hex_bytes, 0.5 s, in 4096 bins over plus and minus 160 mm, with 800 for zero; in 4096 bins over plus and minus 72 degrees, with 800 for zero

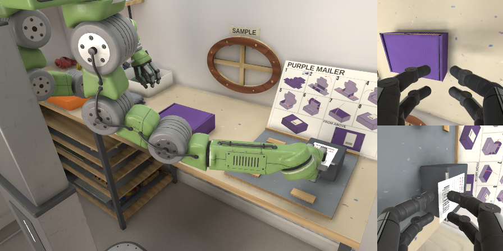R 352 585 704, 51 57 65, 35 -82 45, 18, tips 19 -16 147, 18 18 146, -18 18 146, -18 -18 146. L -198 478 1177, 31 95 -11, -74 31 60, 28, tips 18 22 147, 18 -22 147, -18 -22 147, -18 22 147. Base. Camera 682, -4 51 86, 100 7 0

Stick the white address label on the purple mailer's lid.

7FB84C880800800800FC28008618008007B98008007B9800800847800800800800800800800C74800800800800800800800800800800800800800800800
